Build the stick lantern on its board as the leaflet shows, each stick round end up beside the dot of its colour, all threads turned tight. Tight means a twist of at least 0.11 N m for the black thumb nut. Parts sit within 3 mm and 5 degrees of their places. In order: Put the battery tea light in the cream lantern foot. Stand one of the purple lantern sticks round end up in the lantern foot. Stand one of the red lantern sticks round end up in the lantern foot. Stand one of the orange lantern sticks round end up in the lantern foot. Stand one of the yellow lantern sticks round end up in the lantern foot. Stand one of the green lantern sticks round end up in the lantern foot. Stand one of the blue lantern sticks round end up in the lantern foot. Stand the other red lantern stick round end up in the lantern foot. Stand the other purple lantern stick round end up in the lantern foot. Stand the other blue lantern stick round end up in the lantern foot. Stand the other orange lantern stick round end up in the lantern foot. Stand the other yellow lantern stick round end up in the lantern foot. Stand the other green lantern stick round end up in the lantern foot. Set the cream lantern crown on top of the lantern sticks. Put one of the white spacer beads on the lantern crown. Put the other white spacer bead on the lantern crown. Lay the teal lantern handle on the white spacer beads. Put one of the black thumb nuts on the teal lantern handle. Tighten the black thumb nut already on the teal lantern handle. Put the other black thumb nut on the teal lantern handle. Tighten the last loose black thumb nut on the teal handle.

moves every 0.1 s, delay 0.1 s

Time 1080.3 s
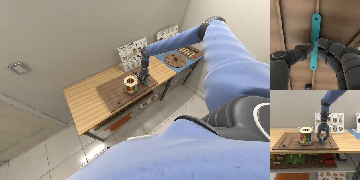C555 R520707429499600501418500443008t500484677i515515678m485515679e599558386 E480555

Rt500505500i500495500m500495500
Rt500506500i500494500m500494500
Rt500506499i500498499m500497499
Rt500502499i500498499m500498499
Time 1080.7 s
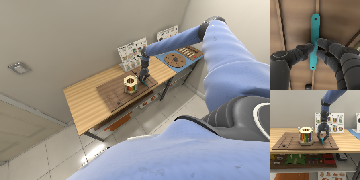C555 R520707429499600501418500443002t500487677i515512679m485512679e599558386 E480555

Rt500504497i500497498m500497498
hold
Rt500505498i500496499m500496499
R500495498i500496499m500495499
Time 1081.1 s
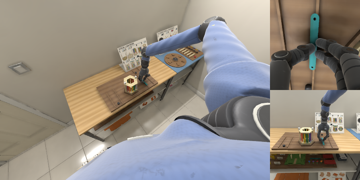C555 R520707429499600501418500443000t500489676i515511678m485511678e599558386 E480555

R500492498t500506498i500495499
R499487499t500506497m500495498
R499484499i500495498
R499488499t500507497m500494498
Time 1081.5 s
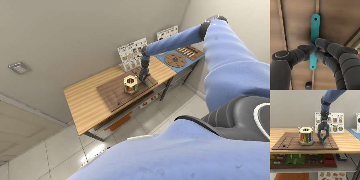C555 R520705429499600501417500443000t500490676i515509678m485509678e600556385 E480555

R500494499t500508496i500494497m500494497
hold
hold
R499491499500499499500
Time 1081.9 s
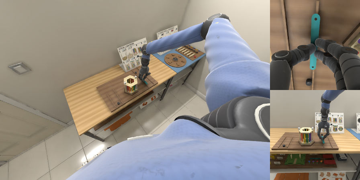C555 R520702429499600501418500443000t500490676i515509678m485509678e601555385 E480555

R498481498500497499500
R497468498500488500500e504481500
R498458496500479500500e505472498
R496452495500472500500e502468498
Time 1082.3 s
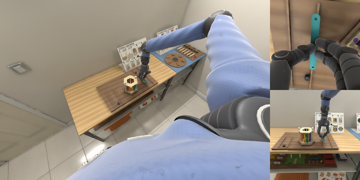C555 R520694429499600502423500437000t500490676i515509678m485509678e602549385 E480555

R492452494499468500500
R488454491499467499500
R484457488500466499500
R478461483500466500500e490473500
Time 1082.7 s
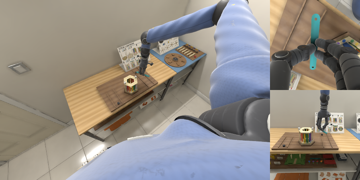C555 R517674427499600501459501409000t500490676i515509678m485509678e603535383 E480555

R473467479499467500500e485475502
R468477475499467499500e479481505
R464486472500467499500e474486507
R463493471500468500500e470492508
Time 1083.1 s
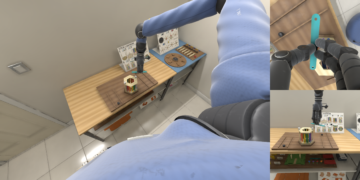C555 R506660418498600501509501400000t500490676i515509678m485509678e597524384 E480555

R464496472499469500500e471495508
R468500475499476500500e474498507
R473504478500484501500e477502506
R484508486500492501500
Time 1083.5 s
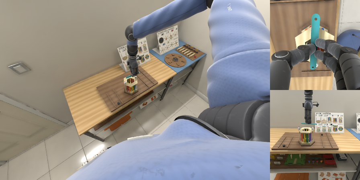C555 R491659407499600501551501414000t500490676i515509678m485509678e585520388 E480555

R493509494
R499507498
hold
hold
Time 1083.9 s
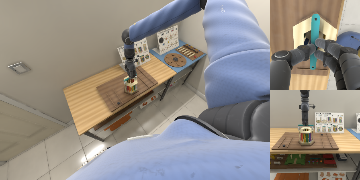C555 R486663403498600500557501418000t500490676i515509678m485509678e581522389 E480555

hold
R499498498
hold
R499498498
